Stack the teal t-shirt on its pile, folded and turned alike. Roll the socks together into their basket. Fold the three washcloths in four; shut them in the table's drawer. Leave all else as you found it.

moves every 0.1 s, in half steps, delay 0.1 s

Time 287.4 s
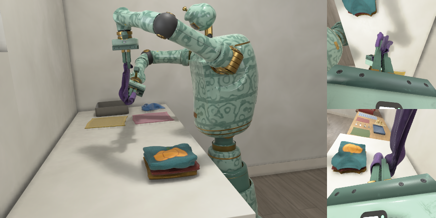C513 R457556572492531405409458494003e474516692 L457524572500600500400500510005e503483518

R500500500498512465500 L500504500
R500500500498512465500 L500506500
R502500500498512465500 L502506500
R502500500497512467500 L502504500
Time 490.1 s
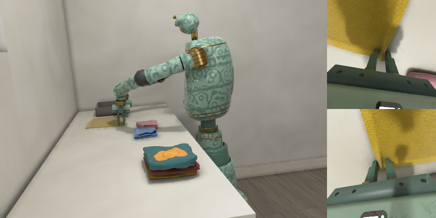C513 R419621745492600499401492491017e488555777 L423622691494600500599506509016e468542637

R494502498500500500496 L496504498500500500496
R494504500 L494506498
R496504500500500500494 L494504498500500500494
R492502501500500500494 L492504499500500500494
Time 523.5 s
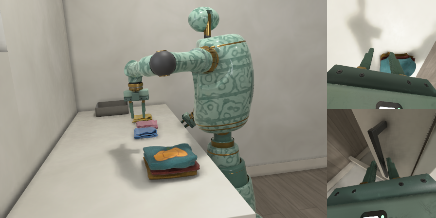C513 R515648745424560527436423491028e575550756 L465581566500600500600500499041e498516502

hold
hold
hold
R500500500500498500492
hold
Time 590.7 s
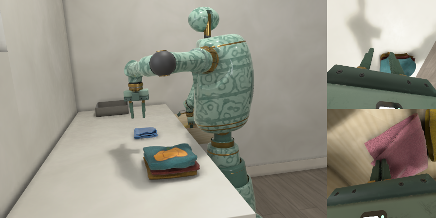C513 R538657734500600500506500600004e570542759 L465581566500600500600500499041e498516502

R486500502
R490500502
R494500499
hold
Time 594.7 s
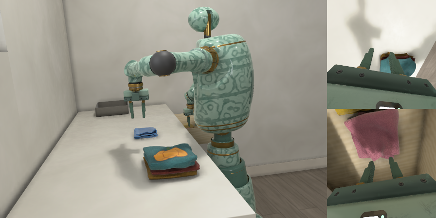C513 R541642732500600500598500518039e580533760 L465581566500600500600500499041e498516502

R501524494503520499500e479516498
R502524496500518500500
R500524500500514500500
R502526501500510500500
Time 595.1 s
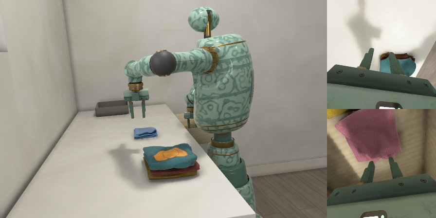C513 R540648731500600500600500504039e576537760 L465581566500600500600500499041e498516502

R502524501500508500500
R504524502500506500500
R502524501500504500500
R499520502
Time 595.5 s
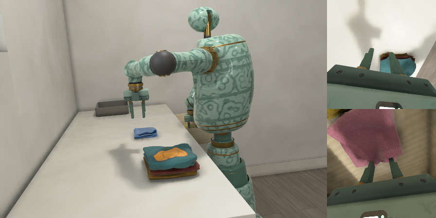C513 R541653731501600500600499497039e574540759 L465581566500600500600500499041e498516502

R500512500
R500506500
hold
hold
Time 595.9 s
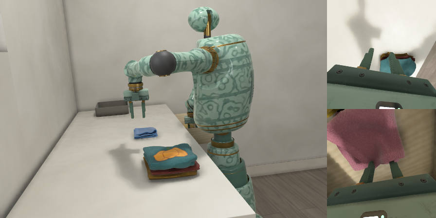C513 R541657732501600500600499496039e572543759 L465581566500600500600500499041e498516502

hold
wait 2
R500500500500502504500
R500500500501502507500
R500502500501502507500
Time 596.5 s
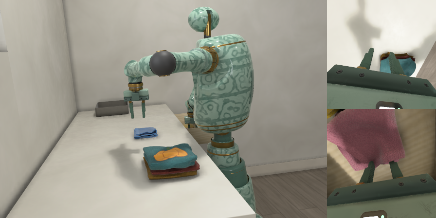C513 R541657732499600500600501496039e573542759 L465581566500600500600500499041e498516502

R501502498501500507500
hold
R500500500499500502500
R502500501
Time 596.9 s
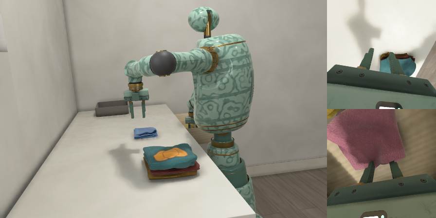C513 R541657732495600501600505496039e574542759 L465581566500600500600500499041e498516502

hold
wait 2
R500502500
hold
R500502500
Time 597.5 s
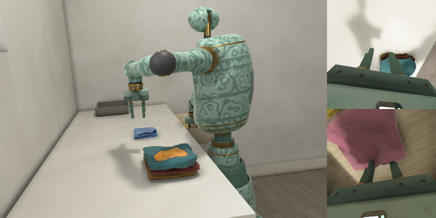C513 R541657732495600500600505495039e574542759 L465581566500600500600500499041e498516502

R500502500500500500505
R498502499
R496502498500500500504
R496500500
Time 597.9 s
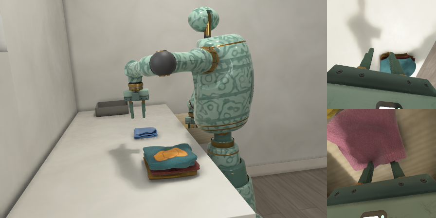C513 R540657732495600500600505495048e574543758 L465581566500600500600500499041e498516502

R496500500500500500505
R496500500
R496502500500500500504
R496500500
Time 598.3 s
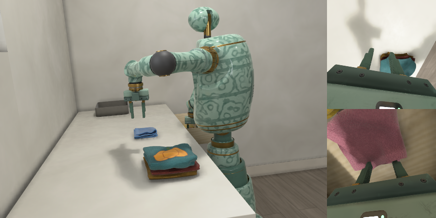C513 R540657732495600500600505495056e573543758 L465581566500600500600500499041e498516502

R496500500501500498505
R496500500
R496500500
R497500501
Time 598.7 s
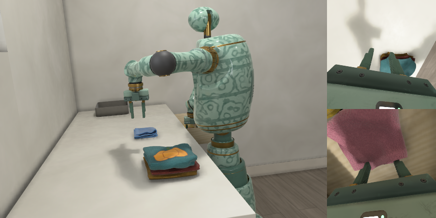C513 R539657732496600501600504495061e573543758 L465581566500600500600500499041e498516502

hold
hold
R500494500
R501486498500498500500
R501476498498496499500
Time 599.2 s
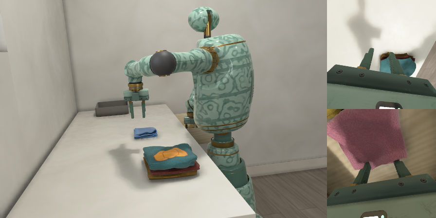C513 R538656732496600501600504495061e573543758 L465581566500600500600500499041e498516502

R501472498498496499494
R504468502499496497500
R505466503500496496491
R509466504500494496500
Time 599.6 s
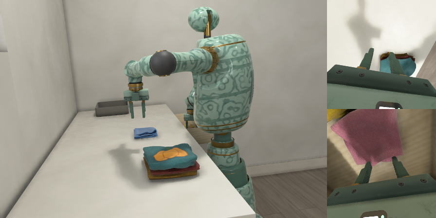C513 R539650732497600500600503499048e575539759 L465581566500600500600500499041e498516502

R513470506500494496487
R515478510499492497500
R517488511499492497484
R521494515499490497500
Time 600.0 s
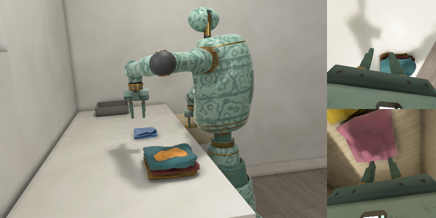C513 R542645733499600500600501504021e579534760 L465581566500600500600500499041e498516502

R525496522500490500489
R524500523500492500500
R521504520500494500494
R513510513
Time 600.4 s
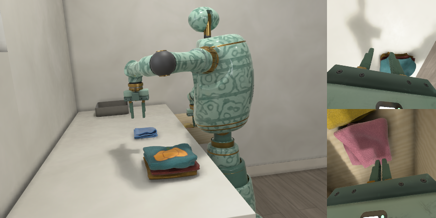C513 R546644738500600500599500510000e582531760 L465581566500600500600500499041e498516502

R509512509500498500500
hold
R502502501
hold
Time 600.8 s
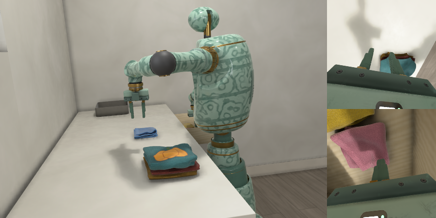C513 R548646739500600500599500512000e583531760 L465581566500600500600500499041e498516502

hold
R502504496
R501506494
R501508494
R499510493
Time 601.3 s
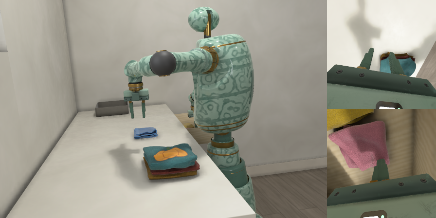C513 R548647738500600500599500512000e582532760 L465581566500600500600500499041e498516502

R499512493
R498512495
R497510496
R494510499
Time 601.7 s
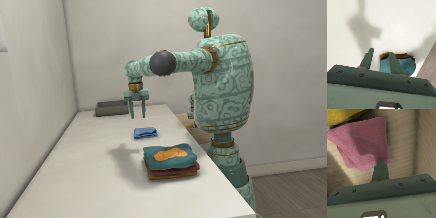C513 R548650737500600500599500512000e580534760 L465581566500600500600500499041e498516502

R489510499
R488510496
R487508498
R487506498
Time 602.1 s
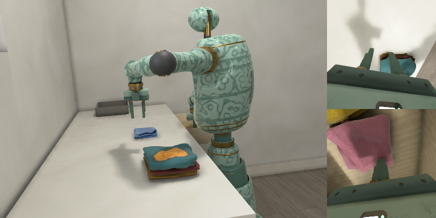C513 R545652737500600500599500511000e578537760 L465581566500600500600500499041e498516502

R487506498
R487506500
R487506500
R487506500e485504499
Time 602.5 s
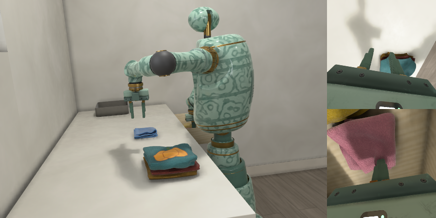C513 R543654737500600500599500511000e576539760 L465581566500600500600500499041e498516502

R487504500e483504498
R485502499
R485502499
R487502500
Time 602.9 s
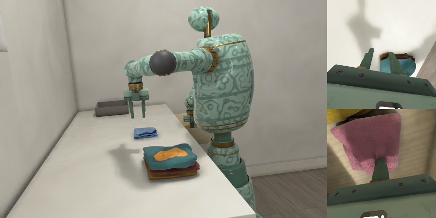C513 R539655736500600500599500511000e573540759 L465581566500600500600500499041e498516502

R486502502
R486502502
R488500501
R492500498
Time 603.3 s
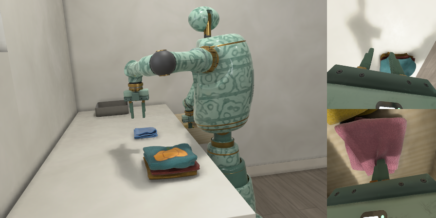C513 R536655737500600500599500511000e571541759 L465581566500600500600500499041e498516502

hold
hold
hold
R499492502500502500500
R499482502
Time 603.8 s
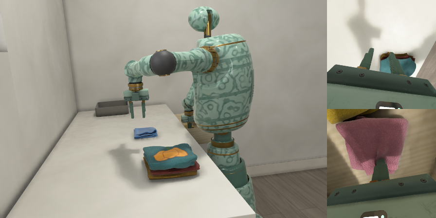C513 R536655736500600500599500511000e571541759 L465581566500600500600500499041e498516502

R497476501502502501500
R499474502502502501510
R503474504500504500508
R505476507500506500510
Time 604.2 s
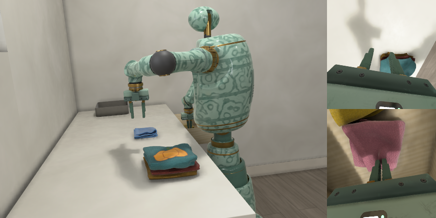C513 R535650737500600500600500510010e573538760 L465581566500600500600500499041e498516502

R512480513500508500500
R519484516500510500508
R524488519500510500500
R525494517500508500507
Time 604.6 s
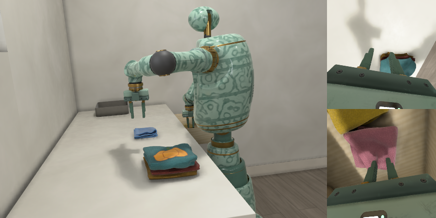C513 R538646740500600500600500503024e577534760 L465581566500600500600500499041e498516502

R523500516500508500500
R525502517500508500507
R526504515501508498500
R527504513500508500503
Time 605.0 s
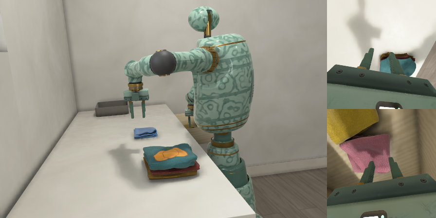C513 R543646743500600500600500498038e581532760 L465581566500600500600500499041e498516502

R521504511500506500500
R514504507
R507502504500502500500
R504500502
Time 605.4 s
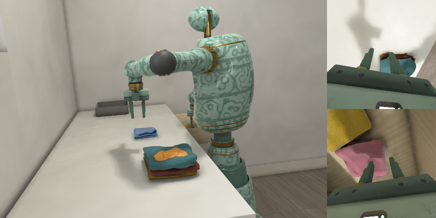C513 R547647745500600500600500494041e583531760 L465581566500600500600500499041e498516502

hold
R500500500
hold
R498506499500502500500
R499512497500504500500
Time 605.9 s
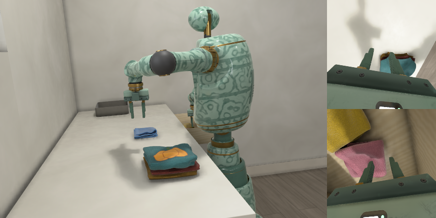C513 R547647746500600500600500493041e583531760 L465581566500600500600500499041e498516502

R497518496500506500500
R496522496500508500500
R496524496500508500500
R496524496500508500500
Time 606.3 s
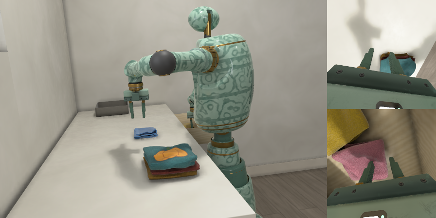C513 R547652745500600500599500488041e580534760 L465581566500600500600500499041e498516502

R496518498500506500500
R496512498500504500500
hold
hold
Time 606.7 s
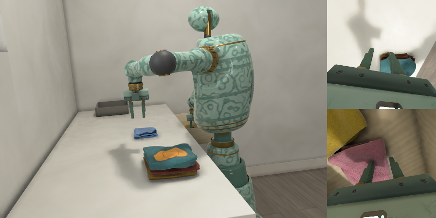C513 R546655744500600500599500484041e578537760 L465581566500600500600500499041e498516502

hold
R502500501
R500502500
R501504498
R501504498
hold
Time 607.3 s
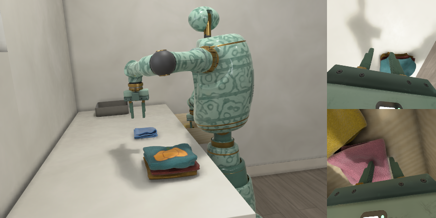C513 R546656744500600500599500484041e577538760 L465581566500600500600500499041e498516502

R500502500
R500504500
R500504500
R502504501
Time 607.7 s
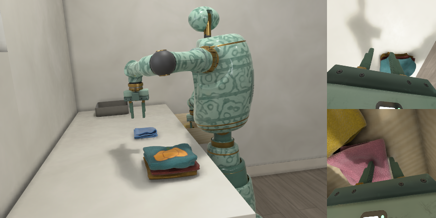C513 R546656744500600500599500484041e577538759 L465581566500600500600500499041e498516502

hold
R500502500500500500495
R498502499
R496502500500500500494
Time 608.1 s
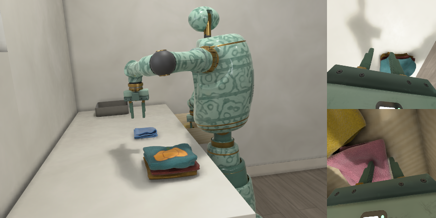C513 R546657744500600500599500484037e577538759 L465581566500600500600500499041e498516502

hold
R496500500500500500495
R496502500
R495502502500500500495
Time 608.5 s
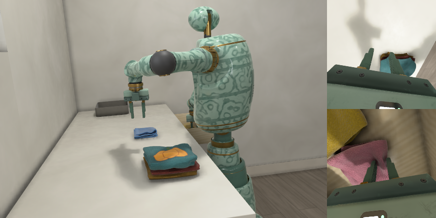C513 R545657744500600500599500484026e576539759 L465581566500600500600500499041e498516502

hold
R497502501500500500495
R496504500
R496502500500500500495
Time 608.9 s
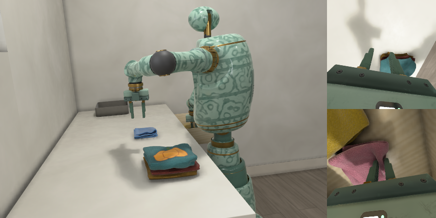C513 R544657745500600500599500484017e576539759 L465581566500600500600500499041e498516502

R495502502
R495502502500500500494
R495502502500500500494
R495502502500500500495
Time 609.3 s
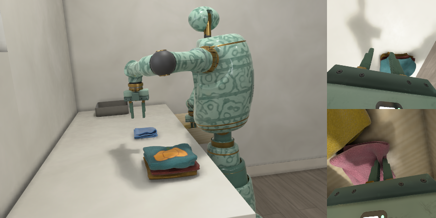C513 R543657745500600500599500484009e575539759 L465581566500600500600500499041e498516502

R496502503500500500495
R497504501
hold
R500502500
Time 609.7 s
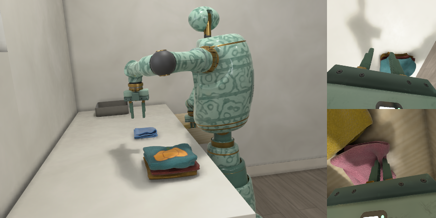C513 R543658745500600500599500484008e575540759 L465581566500600500600500499041e498516502

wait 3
R498494499
R497482501
R496470500502496501500
R494462499500494500500
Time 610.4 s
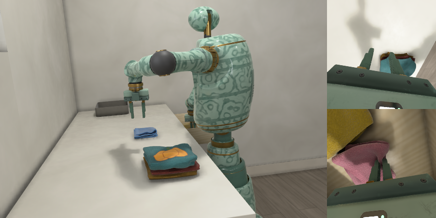C513 R542656745500600500599500484008e576539759 L465581566500600500600500499041e498516502

R492460498500494500500
R490460497500492500500
R487460498500488500500
R486460497498488499500
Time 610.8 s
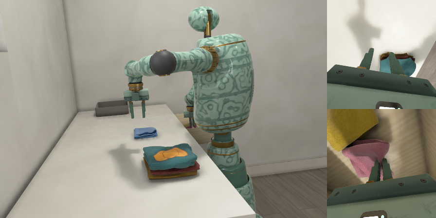C513 R540648744500600501599500489008e579534760 L465581566500600500600500499041e498516502

R484460496500488500500
R482460495500488500500
R484460496500488500500
R486462497500488500500
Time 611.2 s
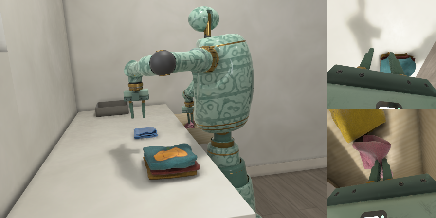C513 R537639744500600501600500498008e582530761 L465581566500600500600500499041e498516502

R486462497500488500500
R484460496498488499500
R484460496498488499500
R486462497500488500500
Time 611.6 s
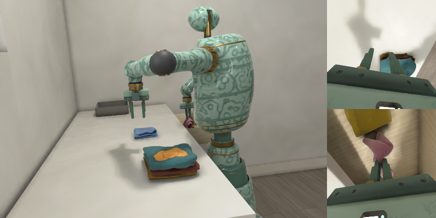C513 R534631743500600500600500507008e584526761 L465581566500600500600500499041e498516502

R490470497500490500500
R492478498500494500500
R496490500500496500500
R498496499
